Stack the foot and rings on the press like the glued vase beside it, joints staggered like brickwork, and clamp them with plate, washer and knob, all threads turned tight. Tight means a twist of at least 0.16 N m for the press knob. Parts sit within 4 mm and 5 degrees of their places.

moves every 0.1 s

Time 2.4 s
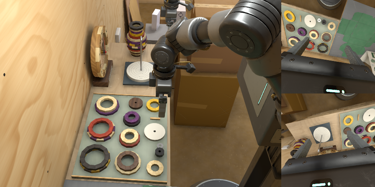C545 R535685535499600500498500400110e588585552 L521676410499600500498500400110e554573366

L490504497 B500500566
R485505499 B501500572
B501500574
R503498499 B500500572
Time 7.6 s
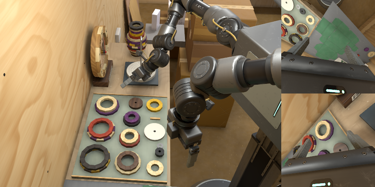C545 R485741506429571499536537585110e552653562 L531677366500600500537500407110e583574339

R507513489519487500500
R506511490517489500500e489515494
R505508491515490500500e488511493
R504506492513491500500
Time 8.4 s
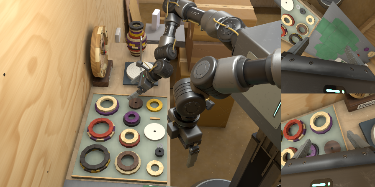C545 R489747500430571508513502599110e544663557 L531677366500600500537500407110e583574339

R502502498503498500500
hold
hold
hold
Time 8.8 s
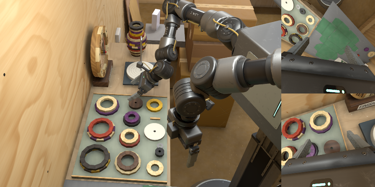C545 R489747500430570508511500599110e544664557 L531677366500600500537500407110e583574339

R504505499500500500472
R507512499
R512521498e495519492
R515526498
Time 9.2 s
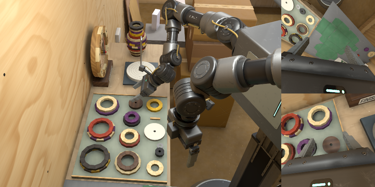C545 R493753499430571508511500599082e543668555 L531677366500600500537500407110e583574339

R514524499500500500500
R511518500
R506510499
R504506499
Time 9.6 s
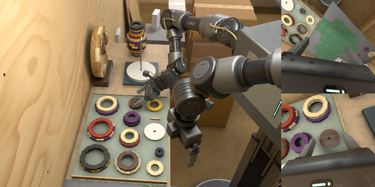C545 R497760499430571508511500599082e542677552 L531677366500600500537500407110e582574339

hold
hold
hold
hold
R496505500
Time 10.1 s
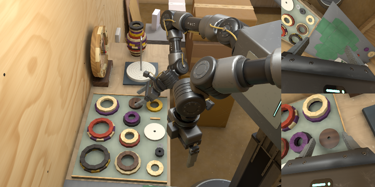C545 R497761499430571508511500599082e542678551 L531677366500600500537500407110e582574339

R493511501
R492515501
R494516501
R497512500
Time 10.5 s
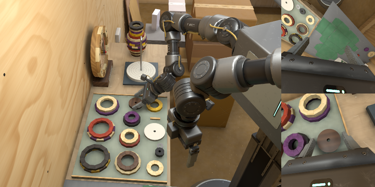C545 R494767499430571508511500599082e541679550 L531677366500600500537500407110e582574339

R500507499
hold
hold
R500499500500500500473
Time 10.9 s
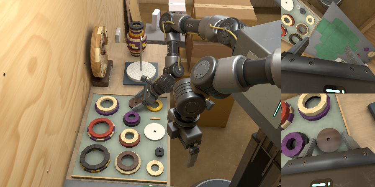C545 R494768499430571508511500599082e541680550 L531677366500600500537500407110e582574339

hold
hold
R500500500
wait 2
R500492500
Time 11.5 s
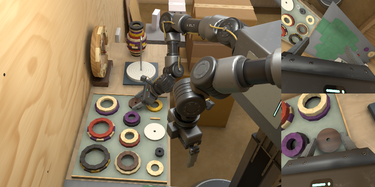C545 R494768499430571508511500599073e541680550 L531677366500600500537500407110e582574339

R501483502
R501469508
R502459516
R503455526
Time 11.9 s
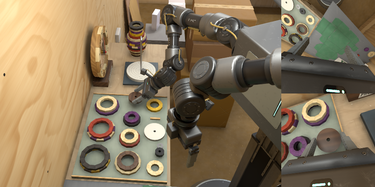C545 R494756502430571508511500599073e544671555 L531677366500600500537500407110e582574339

R505457533500501500500
R505457536
R505458536
R504459535e542450515
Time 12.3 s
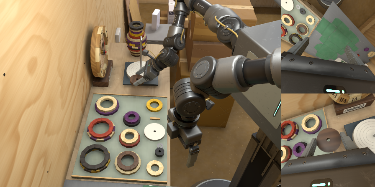C545 R496739517430571509512500599073e557648565 L531677366500600500537500407110e582574339

R504458535500501500500e543454510
R505458536e544455506
R505458537500501500500e542456501
R504458536e540458497
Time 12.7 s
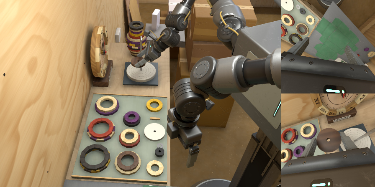C545 R498721532430571509514500599073e576629567 L531677366500600500537500407110e582574339

R504459536e537461493
R504460537500501500500e537464491
R504463539
R505472542
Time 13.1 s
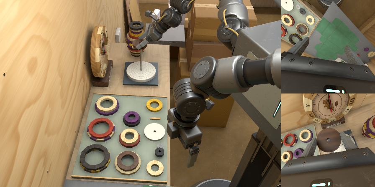C545 R500705547430571510515501599073e591614564 L531677366500600500537500407110e583574339

R505483543
R504497534
R502506523
R500509511
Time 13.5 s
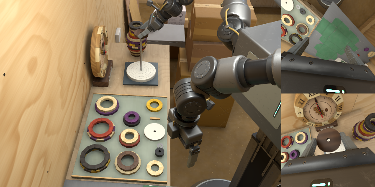C545 R502702561430571510515501599073e598611563 L531677366500600500537500407110e583574339

R499506503
R500503500501501500500
R501500499
hold
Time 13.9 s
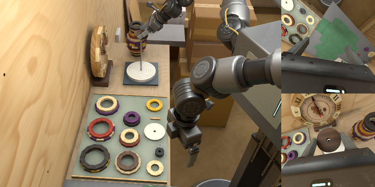C545 R501704562430571511515500599073e597613563 L531677366500600500537500407110e583574339

hold
hold
R500501500
R501501499
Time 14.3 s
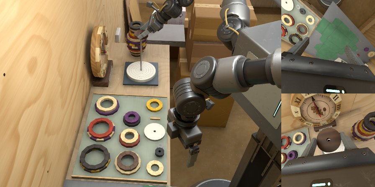C545 R502704562430571511515500599073e597613563 L531677366500600500537500407110e583574339

R501502498
R501503499
R501505499
R500505500
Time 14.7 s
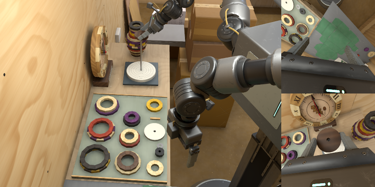C545 R502705562430570511515500599073e597613564 L531677366500600500537500407110e583574339

R500505500
R500503500
R501501499
hold
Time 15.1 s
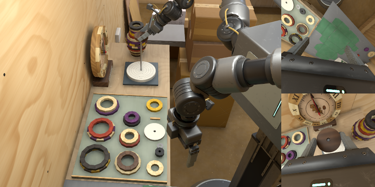C545 R502707562430571511515500599073e596614564 L531677366500600500537500407110e583574339

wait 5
R501499499
hold
hold
R501507499
R501518499
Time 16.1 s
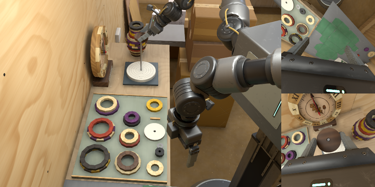C545 R502708562430570511516500599073e596615564 L531677366500600500537500407110e583574339

R501534500
R501548499
R501556499
R501558499
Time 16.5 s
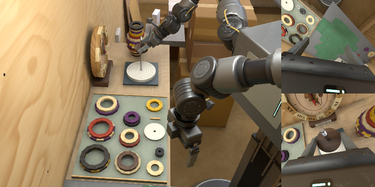C545 R502728562430570511515500599073e589626568 L531677366500600500537500407110e583574339

R501557499
R501557499e465539502
R501554499e460535498
R501551500e453533493
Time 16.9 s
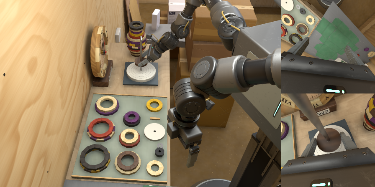C545 R502751562430570511515500599073e573642569 L531677366500600500537500407110e583574339

R502539500e460525491
R501527499e473519493
R501515499e483512496
R502508499500500500510
